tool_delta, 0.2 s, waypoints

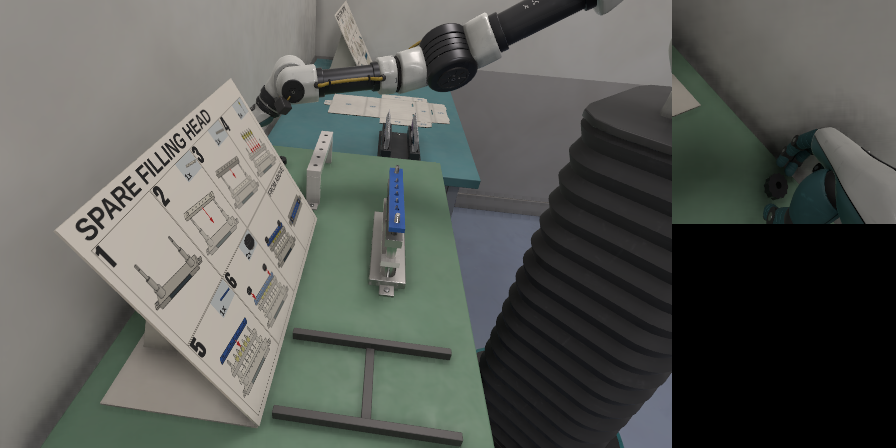R -182 444 826, 0 100 0, -99 0 -13, 42, tips 15 18 124, 24 76 125, 7 72 125, -10 40 67, -21 39 60. Base. Camera 470, 3 59 81, 100 -6 0

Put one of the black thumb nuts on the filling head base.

R498501507500500500502t500500500i500499500m499505501r500500500l500500500 B500500500
